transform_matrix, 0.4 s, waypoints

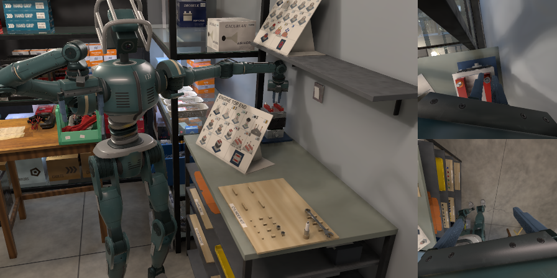R 359 -298 418, 0 0 -100, 0 -100 0, 110. L 117 852 206, -19 18 -96, 67 74 0, 17. Base. Camera 1558 -643 842, -75 53 -40, 58 82 1
right matrix: 1.000 0.000 0.000 0.359 0.000 -1.000 0.000 -0.298 0.000 0.000 -1.000 0.418; gripper: 0.110
left matrix: -0.715 0.672 -0.194 0.117 0.647 0.741 0.179 0.852 0.264 0.002 -0.965 0.206; gripper: 0.017
base: 0.000 0.000 0.000

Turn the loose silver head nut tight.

right matrix: 1.000 0.000 -0.001 0.360 0.000 -1.000 0.000 -0.298 -0.001 0.000 -1.000 0.418
left matrix: -0.766 0.608 -0.209 0.118 0.586 0.794 0.161 0.852 0.264 0.000 -0.964 0.205; gripper: 0.009
base: 0.001 0.000 0.000
